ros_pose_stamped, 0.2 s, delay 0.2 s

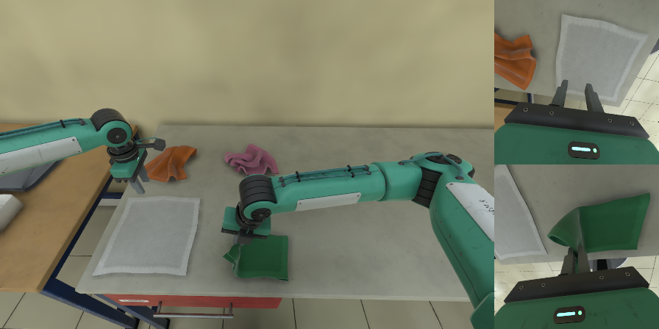R 403 23 913, 1 21 -98, -7 -98 -21, 7. L 551 313 969, 0 0 -100, -100 0 0, 35. Base. Head 0 46. Camera 136 2 1484, 69 0 -72, 0 -100 0
right_pose: {position: {x: 0.4029, y: 0.0227, z: 0.9128}, orientation: {x: -0.994, y: 0.035, z: -0.003, w: 0.105}}
right_gripper: {position: 0.0067}
left_pose: {position: {x: 0.5513, y: 0.3130, z: 0.9691}, orientation: {x: 0.707, y: -0.708, z: 0.002, w: 0.001}}
left_gripper: {position: 0.0348}
base: {forward: 0.0000, left: 0.0000, turn_left: 0.000}
head: {pan: -0.002, tilt: 0.799}

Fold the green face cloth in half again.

right_pose: {position: {x: 0.4008, y: -0.0051, z: 0.9087}, orientation: {x: -0.984, y: 0.035, z: -0.008, w: 0.174}}
right_gripper: {position: 0.0053}
left_pose: {position: {x: 0.5512, y: 0.3130, z: 0.9692}, orientation: {x: 0.707, y: -0.708, z: 0.002, w: 0.001}}
base: {forward: 0.0000, left: 0.0002, turn_left: 0.000}
